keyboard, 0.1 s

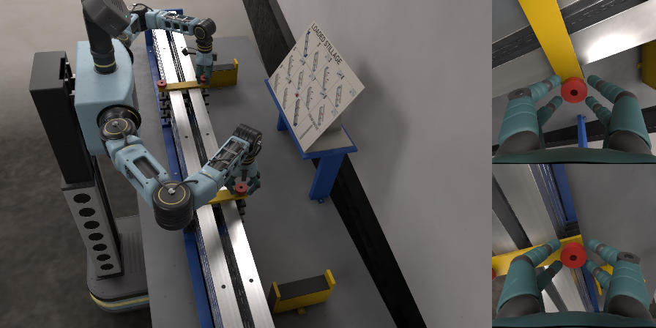R 65 999 811, 0 100 0, 100 0 1, 37, tips 19 -26 131, 19 26 131, -19 26 131, -19 -26 131. L -93 999 1388, 0 100 0, 10 0 99, 36, tips 19 26 131, 19 -26 131, -19 -26 131, -19 26 131. Base. Camera 1265, 6 74 67, 100 -8 0

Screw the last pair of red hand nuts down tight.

R> q12 x1 L> q11
